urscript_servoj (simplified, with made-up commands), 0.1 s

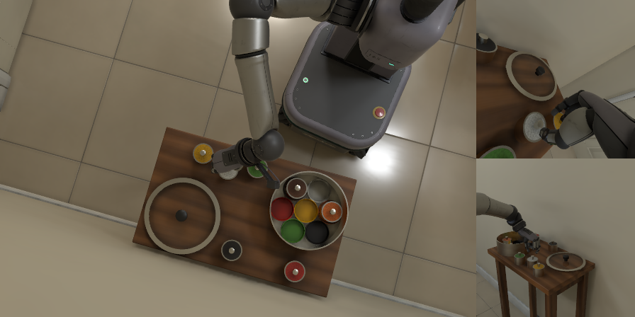R joints 143 38 33 103 88 73 -75, 531 -242 85, 0 0 -100, 59 -81 0, 16, tips 12 19 104, 13 60 105, 5 37 62, -8 34 55. Torso joints 598. Base. Camera 631 -168 1388, -10 -4 -99, -41 91 0
servoj([2.4901, 0.6614, 0.5696, 1.8033, 1.5325, 1.2684, -1.3136])
rq_move(204)
set_thumb([0.012, 0.019, 0.104])
set_index([0.013, 0.060, 0.105])
set_middle([0.005, 0.037, 0.062])
set_ring([-0.008, 0.034, 0.055])
set_torso([0.598])
set_base([0.000, 0.000, 0.0000])

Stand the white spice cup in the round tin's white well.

servoj([2.4844, 0.6604, 0.5669, 1.8061, 1.5262, 1.2631, -1.3072])
set_thumb([0.013, 0.019, 0.104])
set_index([0.013, 0.059, 0.105])
set_middle([0.005, 0.037, 0.063])
